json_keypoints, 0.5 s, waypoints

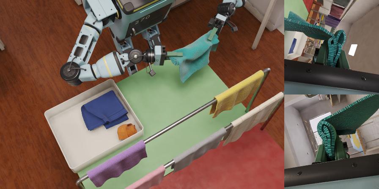R 444 -45 1129, 49 87 -7, -14 0 -99, 14. L 445 126 1131, 50 -86 -5, 13 2 99, 17. Base. Camera 1150 -612 2372, -44 22 -87, 51 86 -4
{"right": {"points": [385.3, -149.2, 1138.2, 446.5, -44.9, 1145.9, 441.7, -45.0, 1112.7]}, "left": {"points": [385.2, 229.8, 1136.7, 447.7, 126.4, 1148.6, 443.0, 125.9, 1112.4]}, "base": [0.0, 0.0, 0.000]}

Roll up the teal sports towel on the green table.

{"right": {"points": [385.7, -149.8, 1133.3, 444.1, -44.7, 1145.6, 444.2, -45.3, 1116.5]}, "left": {"points": [385.1, 231.0, 1131.4, 445.1, 127.2, 1147.9, 445.8, 127.3, 1116.8]}, "base": [0.0, -0.1, 0.000]}
